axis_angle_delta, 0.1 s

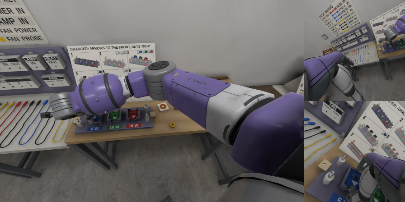R 555 30 41, -3 0 -100, 90 -44 -3, 28, tips 15 19 107, 16 77 108, 6 46 62, -10 43 56. L 240 360 378, 0 0 -100, -100 0 0, 96, tips 15 12 123, 21 -106 124, 4 -106 125, -13 -107 122. Base. Head -32 49. Camera 148 -41 502, 56 -35 -75, -53 -85 0

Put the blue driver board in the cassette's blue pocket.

right position: 0.0 -0.1 -0.6; rotation: 0.16 -0.96 -0.22 0.3; gripper: 1.3; thumb: 0.0 1.1 -0.4; index: 0.2 -1.3 -0.4; middle: 0.0 0.0 0.0; ring: 0.0 0.0 0.0
left position: 0.0 0.0 0.0
base: 0.0 0.0 0.0
head: 0.1 -0.1
